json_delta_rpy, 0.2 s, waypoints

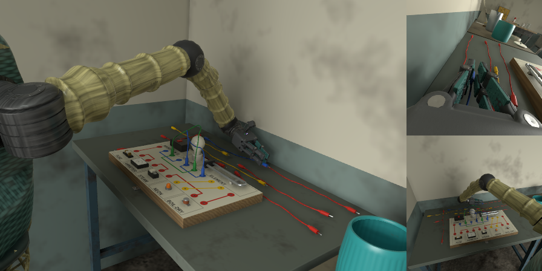R 816 -569 51, -55 -77 -31, -81 58 0, 11. Base. Camera -461 -766 566, 89 31 -33, 34 -94 5

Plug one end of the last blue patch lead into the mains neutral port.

{"arm": {"position": {"x": -1.7, "y": 40.2, "z": 32.4}, "rotation": {"roll": 3.4, "pitch": -2.3, "yaw": -2.6}, "grip": 0.00}, "base": {"forward": -0.1, "left": 0.0, "turn_left": 0.0}}
